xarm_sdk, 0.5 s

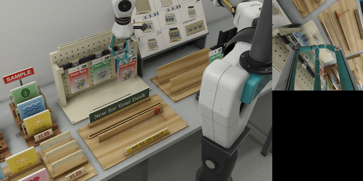R 550 -159 226, 10 -8 -99, -25 96 -10, 0, tips 0 -6 199, 6 4 200, -5 2 199. Base. Camera -210 652 1048, 48 -57 -66, -76 -65 0
arm.set_servo_cartesian([549.9, -159.5, 225.9, -174.2, 4.4, -165.3])
arm.set_gripper_position(0)
arm.move_thumb(0.0, -6.0, 198.7)
arm.move_index(6.2, 3.9, 200.0)
arm.move_middle(-4.8, 1.5, 198.9)
base.move(0.0, 0.0, 0.0)

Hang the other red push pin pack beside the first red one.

arm.set_servo_cartesian([595.1, -24.4, 219.3, -174.3, 4.8, -165.2])
arm.move_thumb(0.0, 1.5, 196.1)
arm.move_index(-5.8, -3.5, 195.0)
arm.move_middle(5.4, -3.1, 194.5)
base.move(0.0, 0.1, 0.0)
